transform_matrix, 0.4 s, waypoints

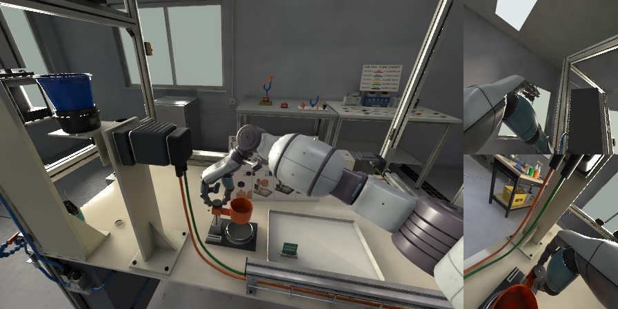R 734 158 153, -1 2 -100, -21 98 2, 15, tips 18 33 154, 26 80 154, 9 55 87. L 294 620 769, 93 27 -25, 0 -68 -73, 119, tips 21 14 152, 30 -130 154, 6 -130 154. Base. Head 10 27. Camera 230 16 600, 88 15 -45, 17 -98 0
right matrix: -0.977 -0.212 -0.010 0.734 -0.212 0.977 0.019 0.158 0.006 0.021 -1.000 0.153; gripper: 0.015; thumb: 0.018 0.033 0.154; index: 0.026 0.080 0.154; middle: 0.009 0.055 0.087
left matrix: 0.369 -0.002 0.930 0.294 -0.678 -0.685 0.267 0.620 0.636 -0.729 -0.254 0.769; gripper: 0.119; thumb: 0.021 0.014 0.152; index: 0.030 -0.130 0.154; middle: 0.006 -0.130 0.154
base: 0.000 0.000 0.000
head: 0.174 0.472

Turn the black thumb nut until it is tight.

right matrix: -0.977 -0.211 -0.009 0.734 -0.211 0.977 0.017 0.158 0.005 0.019 -1.000 0.154; gripper: 0.022; thumb: 0.020 0.028 0.154; index: 0.024 0.086 0.154; middle: 0.009 0.055 0.086
left thumb: 0.021 0.013 0.152
